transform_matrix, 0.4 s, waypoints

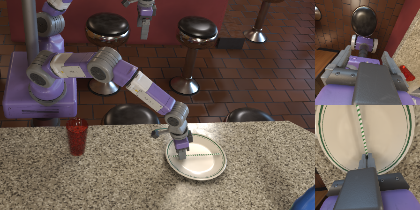R 541 -500 25, 26 0 -97, 0 -100 0, 6. L 429 -1 273, 0 0 -100, 0 -100 0, 94. Camera 126 -1437 1129, 22 73 -65, 98 -17 14
right matrix: 0.966 0.004 0.259 0.541 0.004 -1.000 0.002 -0.500 0.259 -0.001 -0.966 0.025; gripper: 0.006
left matrix: 1.000 0.000 0.000 0.429 0.000 -1.000 0.000 -0.001 0.000 0.000 -1.000 0.273; gripper: 0.094

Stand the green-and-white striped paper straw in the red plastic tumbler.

right matrix: 0.966 0.005 0.259 0.541 0.004 -1.000 0.003 -0.500 0.259 -0.002 -0.966 0.025; gripper: 0.007
